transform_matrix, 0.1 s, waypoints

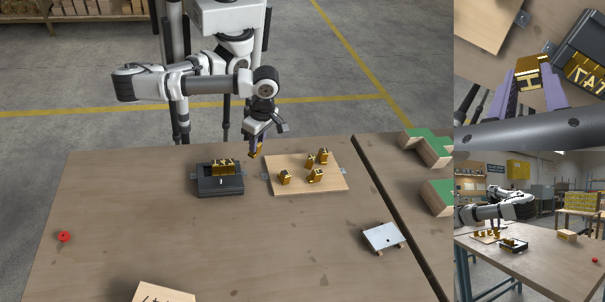R 534 -30 978, 0 0 -100, 48 -87 0, 28. Base. Camera 1070 -355 1623, -62 26 -74, 36 93 3
matrix: 0.875 0.485 0.002 0.534 0.485 -0.875 0.004 -0.030 0.004 -0.003 -1.000 0.978; gripper: 0.028
base: 0.000 0.000 0.000

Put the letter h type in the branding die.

matrix: 0.788 0.616 0.001 0.529 0.616 -0.788 0.001 -0.061 0.002 -0.001 -1.000 0.981; gripper: 0.000
